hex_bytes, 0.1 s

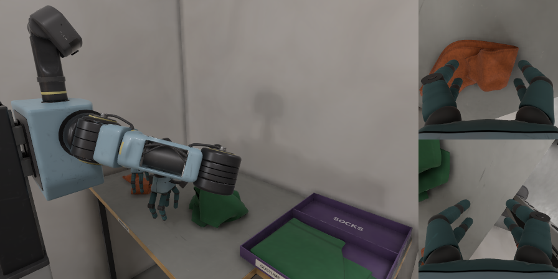R -164 458 738, 0 100 0, -36 0 -93, 59, tips 19 -38 131, 19 37 131, -19 37 131, -19 -37 131. L -356 537 1103, 0 100 9, -1 9 -100, 99, tips 19 58 131, 19 -57 131, -19 -57 131, -19 57 131. Base. Camera 574, -1 27 96, 100 3 0

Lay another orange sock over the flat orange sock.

8008008008008008007838008008008008008008008008008008008007FD7F78287F28017FF187800800800800800800800800800800800800800800800
